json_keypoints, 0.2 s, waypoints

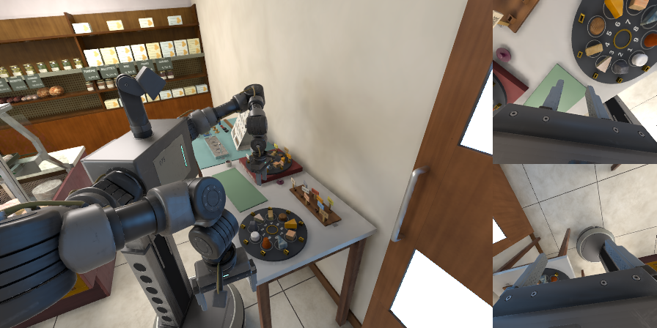R 414 -360 1140, 0 0 -100, -88 -47 0, 110. L 414 259 1041, 0 0 -100, -39 -92 0, 42. Base. Camera 557 -643 1667, -20 84 -50, 98 17 -9
{"right": {"points": [413.7, -359.6, 1260.0, 470.9, -328.8, 1140.0, 356.4, -390.3, 1140.0]}, "left": {"points": [414.3, 259.2, 1160.6, 401.8, 230.4, 1040.8, 425.9, 287.5, 1040.5]}, "base": [0.0, 0.0, 0.000]}

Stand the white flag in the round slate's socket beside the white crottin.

{"right": {"points": [409.8, -359.0, 1261.8, 467.2, -327.8, 1142.1, 352.8, -389.5, 1141.6]}, "left": {"points": [411.3, 258.5, 1162.4, 398.9, 230.3, 1042.4, 423.4, 287.2, 1042.5]}, "base": [46.5, -0.3, -0.007]}
